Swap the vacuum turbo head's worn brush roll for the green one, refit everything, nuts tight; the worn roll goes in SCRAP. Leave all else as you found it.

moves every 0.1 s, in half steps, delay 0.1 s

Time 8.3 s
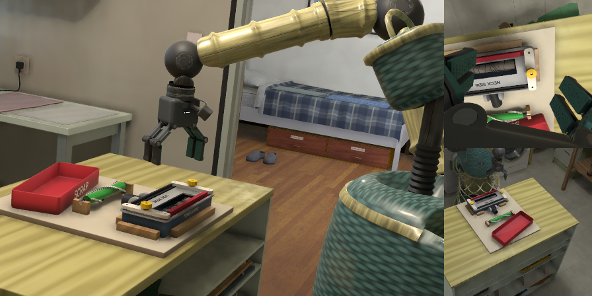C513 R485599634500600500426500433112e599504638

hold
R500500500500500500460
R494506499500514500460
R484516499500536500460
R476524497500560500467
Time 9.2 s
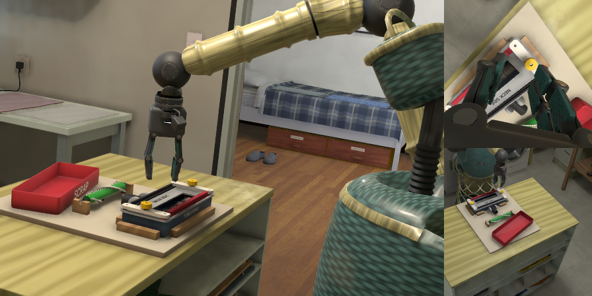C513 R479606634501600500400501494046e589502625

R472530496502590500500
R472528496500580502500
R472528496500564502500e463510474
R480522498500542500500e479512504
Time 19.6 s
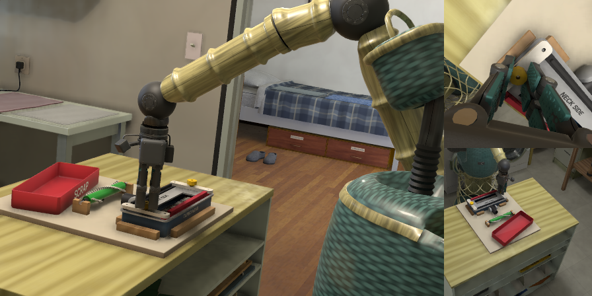C513 R473623632500600499488501599022e569504597

R500500500502434500500
R502502500500402500500e525504587
R502502500500392500500
R500502500500390500500e526516601
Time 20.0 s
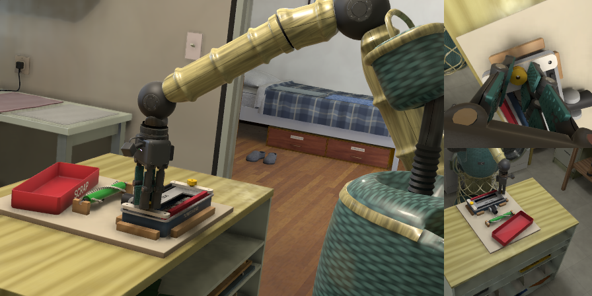C513 R473623632500600500440500580022e572504608

R500502500500390500500
R502502500498392500500e522528601
R500502498498390500500
R500502500498388500500e517540596
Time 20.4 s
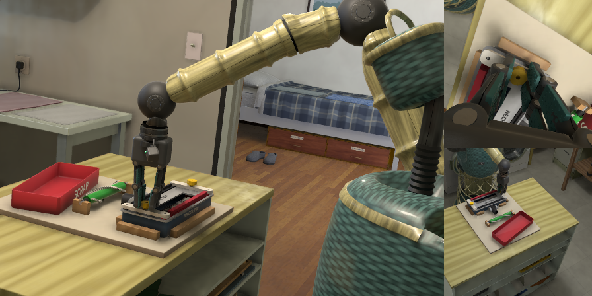C513 R473623632500600500400500509022e577508628

R500502500498388500500e513546593
R500502500500390500500e512548588
R502502498500390500500
R502502498498390500500e507552575
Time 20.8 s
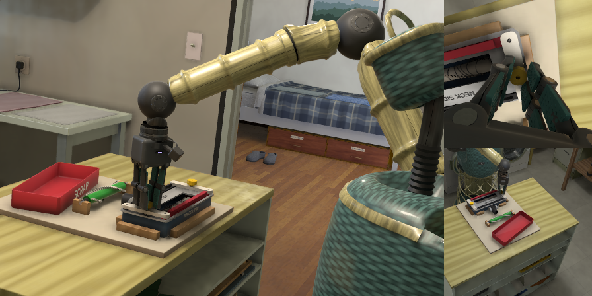C513 R472623632499600501427500431022e581517647

R500504500498390498500
R500504500498390500500e500558567
R500504500498390500500
R500504500498390500500e500558557
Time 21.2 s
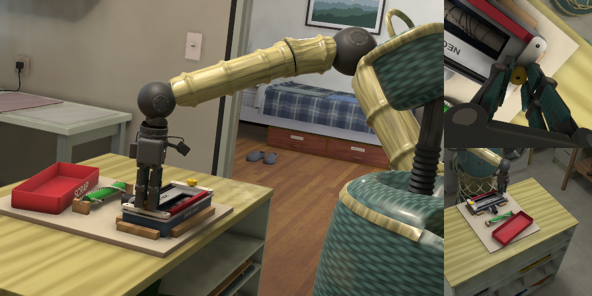C513 R473623632500600500502500400022e582528662

R500504498498388500500
R502504498498388500500e498558549
R502504498498390500500
R500504498498390500500e496554540
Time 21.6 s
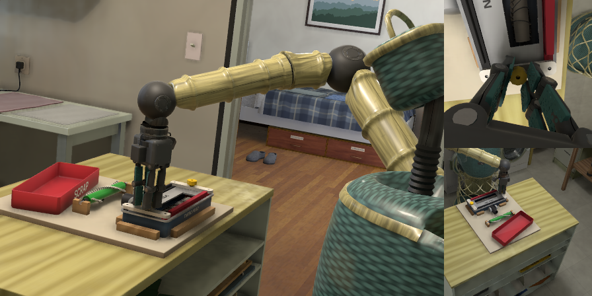C513 R473622632500600500576501435022e582539673

R500504498498390500500
R500504498498390500500e493554533
R500504498498392500500
R500504498498394500500e492548527
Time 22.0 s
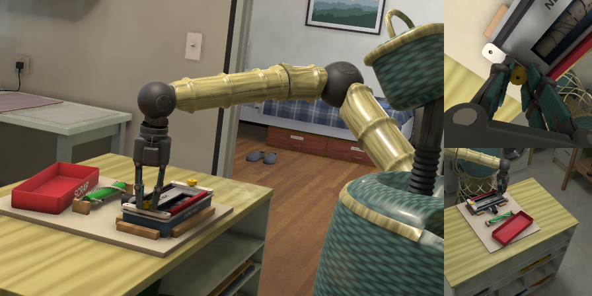C513 R473622633500600500600500502022e581550680

R500504498498396500500
R500504498498394500500e493548523
R500504498498394500500
R500504498498394500500e494544519
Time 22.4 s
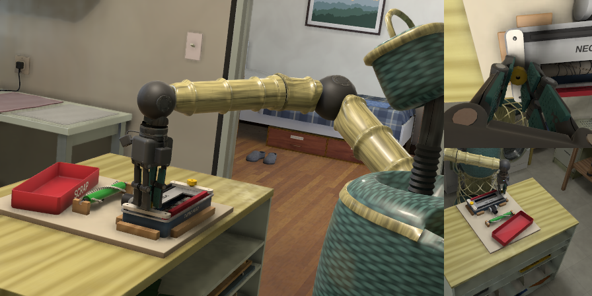C513 R473622633500600501561500579022e580560685

R500504498498394502500
R500504498498402502500e495538515
R500504498498440500500
R500504498498476500500
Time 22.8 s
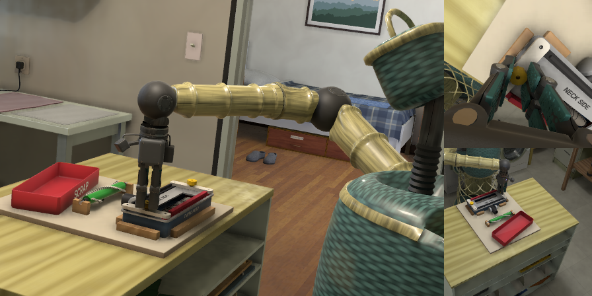C513 R472622633499600501492499600022e578568688

hold
hold
R500504498498502498530
hold
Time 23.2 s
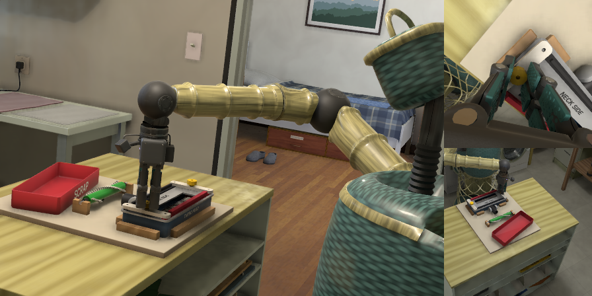C513 R472622633499600501487499599022e578569689

hold
hold
R501500496500508500500
R500500498500544500500e503486495
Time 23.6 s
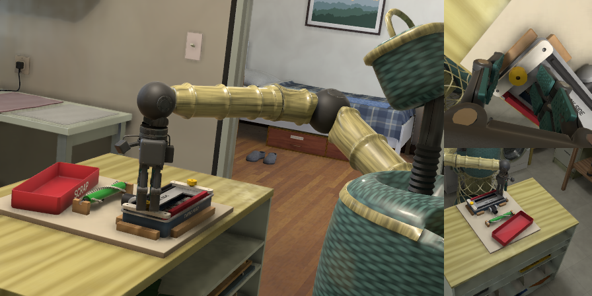C513 R473623633500600500489500599052e578569689

R500500498500584500500e506474491
R500498500500604500500
R500498500500606498500e507460485
R500498500502606498500e506464483
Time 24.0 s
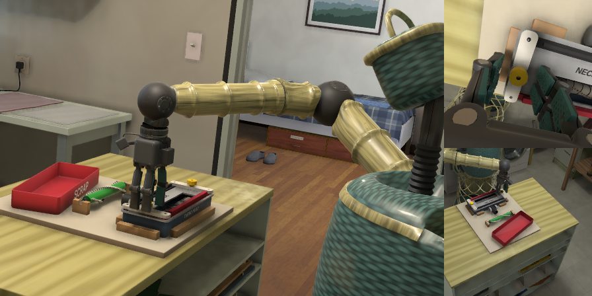C513 R473623633500600500548500588052e579564687

R500500500502606498500
R502500500500604500500e508458481
R502498498500606500500e508460481
R500500500500606500500
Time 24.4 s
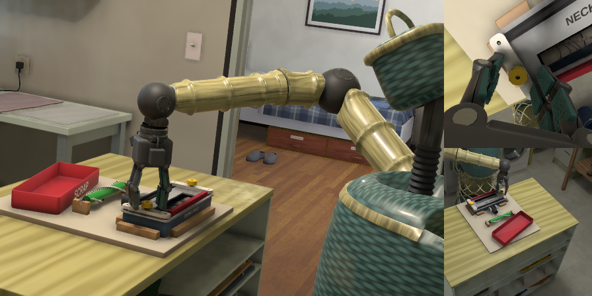C513 R473623632500600500596500527052e580555683

R500498500500608500500e506454473
R500498498502610498500e504454470
R500500500502610498500
R500500500500612500500e506450462
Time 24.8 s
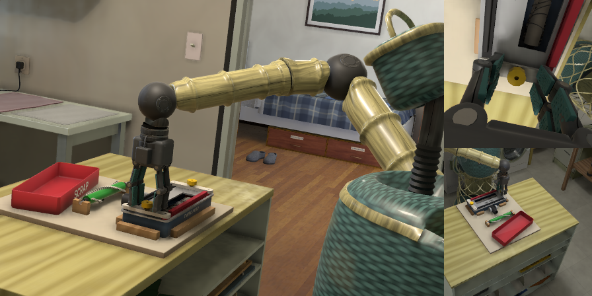C513 R473623632500600500585500448052e582545677

R500496500500612500500
R500498500500612500500e503450458
R500498500500610500500
R500500500500610500500e499448447
